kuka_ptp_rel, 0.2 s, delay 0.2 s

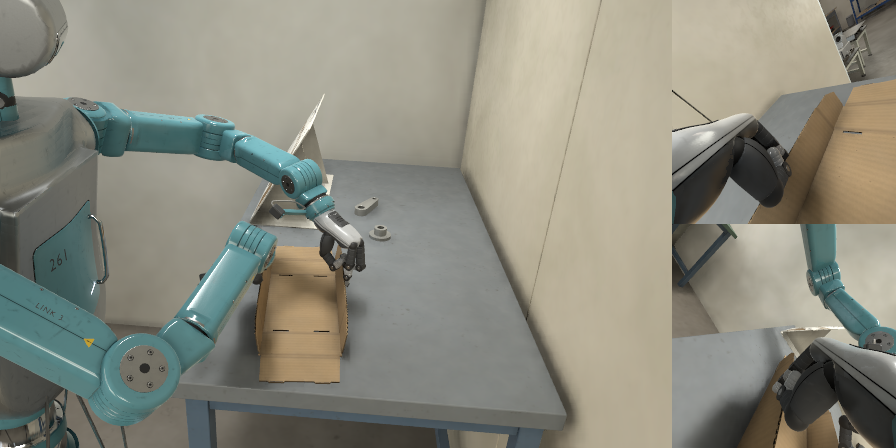R joints 62 7 -66 92 72 -53 -36, 430 159 54, 15 33 -93, -19 93 30, 0, tips 21 45 80, 17 48 124, 6 44 74. L joints 80 49 -80 95 69 -40 21, 595 170 55, 9 -19 -98, -85 51 -17, 0, tips 21 -45 80, 16 -52 126, 6 -44 74. Torso joints 270. Base. Camera 550 -788 618, 2 91 -42, 100 0 5

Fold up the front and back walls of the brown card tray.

R: PTP_REL {A1 -1.21, A2 3.95, A3 0.69, A4 4.21, A5 0.23, A6 -0.08, A7 0.17}
R: SET_index({index_x -0.9, index_y 1.7, index_z 0.2})
L: PTP_REL {A1 0.74, A2 -2.17, A3 -1.07, A4 -0.13, A5 1.05, A6 -0.01, A7 -0.63}
L: SET_index({index_x 0.9, index_y 2.4, index_z -1.6})
